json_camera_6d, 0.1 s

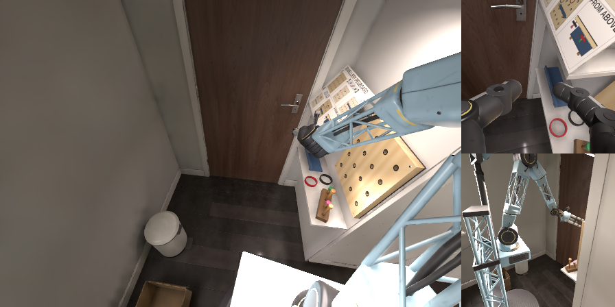R 376 -98 822, 33 -22 92, 94 20 -29, 39, tips 0 -33 176, 30 125 157, 0 29 178, -30 125 157. Base. Camera 939, 0 -69 -73
{"arm": {"position": [0.376, -0.098, 0.822], "rotation": [0.117, -0.956, -0.268, 0.937, 0.195, -0.288], "gripper": 0.039, "thumb": [0.000, -0.033, 0.176], "index": [0.030, 0.125, 0.157], "middle": [0.000, 0.029, 0.178], "ring": [-0.030, 0.125, 0.157]}, "base": [0.000, 0.000, 0.000]}

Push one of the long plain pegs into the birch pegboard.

{"arm": {"position": [0.394, -0.051, 0.843], "rotation": [0.295, -0.915, -0.274, 0.865, 0.378, -0.331], "gripper": 0.038, "thumb": [0.000, -0.032, 0.176], "index": [0.030, 0.125, 0.157], "middle": [0.000, 0.030, 0.179], "ring": [-0.030, 0.125, 0.157]}, "base": [0.000, 0.000, 0.000]}
